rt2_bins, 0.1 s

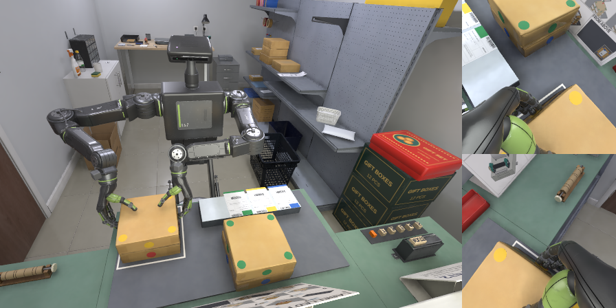R 467 -307 925, 35 63 -69, 26 -78 -58, 72, tips 15 -1 124, 21 86 126, 4 86 126, -13 94 122, -27 96 107. L 463 -136 924, 32 -63 -71, -27 -78 56, 71, tips 15 1 124, 21 -85 127, 4 -85 126, -13 -95 122, -27 -95 107. Base. Camera 1087 -100 1612, -79 23 -57, 24 97 6

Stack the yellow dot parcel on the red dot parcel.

0 128 124 130 128 128 128 84 128 128 128 128 129 128 128 129 128 128 128 128 128 128 128 128 133 133 128 128 128 92 128 123 128 128 122 128 128 124 128 128 133 128 128 133 129 128 128 128
